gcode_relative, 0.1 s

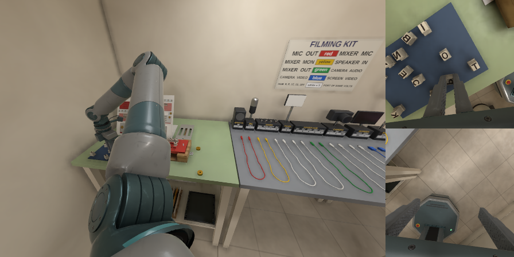R 514 -95 257, 0 0 -100, 0 -100 0, 128. L -7 777 28, 0 0 -100, 46 -89 0, 15. Base. Head 60 31. Camera 99 80 527, 43 74 -51, 86 -50 0

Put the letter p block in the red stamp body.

T2 G91 G1 X0.1 Y-0.4 Z1.3 A0.0 B0.0 C0.0 S0.0
